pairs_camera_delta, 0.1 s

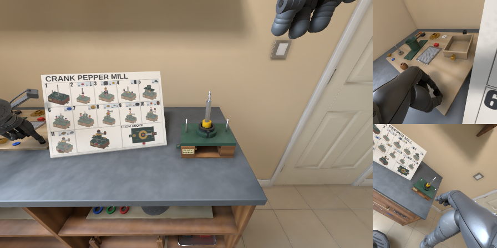R 89 -62 66, 0 87 50, 0 -50 87, 96, tips 15 -12 123, 21 106 124, 4 106 125, -13 107 122, -28 104 102. L -585 56 539, 13 71 69, 87 25 -42, 4, tips 15 -33 124, 16 -59 126, 7 -44 71, -10 -40 64, -21 -39 57. Base. Head 0 17. Camera 367, 0 -86 -52

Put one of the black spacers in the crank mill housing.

R: position x=+0 y=+0 z=+0 thumb thumb_x=+0 thumb_y=+0 thumb_z=+0 | L: position x=+1 y=-9 z=-5 grip=-4 thumb thumb_x=+1 thumb_y=-12 thumb_z=-4 index index_x=+2 index_y=+12 index_z=-4 middle middle_x=+0 middle_y=+0 middle_z=-3 ring ring_x=+0 ring_y=+0 ring_z=-3 little little_x=+1 little_y=-1 little_z=-3 | base forward=+0 left=+0 turn_left=+0.0 | head pan=+0.1 tilt=+0.2
